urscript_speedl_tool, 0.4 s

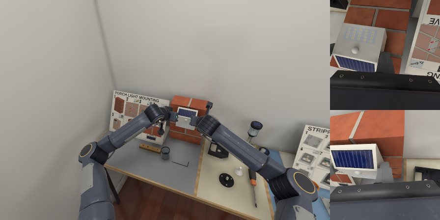R 184 509 591, 5 59 81, 98 12 -15, 0. L 57 510 636, 46 58 67, -86 14 48, 0. Base. Camera 746, 0 59 81, 100 0 0

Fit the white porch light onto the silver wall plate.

speedl(in_tool([-0.012, 0.002, 0.008, 0.00, 0.00, 0.00]), a=5) # right
rq_move(255) # right
speedl(in_tool([0.013, 0.002, 0.009, 0.00, 0.00, 0.00]), a=5) # left
rq_move(255) # left
set_base([0.000, 0.000, 0.000])
